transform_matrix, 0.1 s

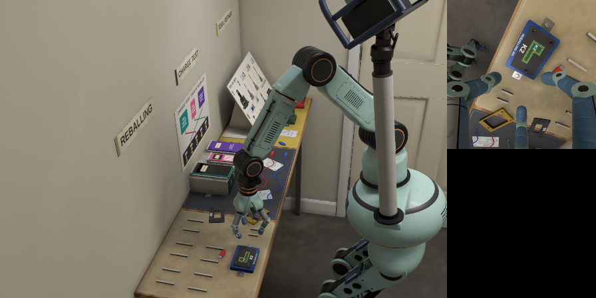R 311 358 877, 1 6 -100, 98 17 2, 66, tips 0 -41 147, 35 21 146, -36 21 147. Base. Camera -209 1445 1958, 40 -74 -54, -90 -44 -6
matrix: -0.172 0.985 0.014 0.311 0.983 0.171 0.064 0.358 0.060 0.024 -0.998 0.877; gripper: 0.066; thumb: 0.000 -0.041 0.147; index: 0.035 0.021 0.146; middle: -0.036 0.021 0.147
base: 0.000 0.000 0.000

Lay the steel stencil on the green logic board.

matrix: -0.171 0.985 0.036 0.318 0.978 0.165 0.126 0.306 0.118 0.057 -0.991 0.890; gripper: 0.067
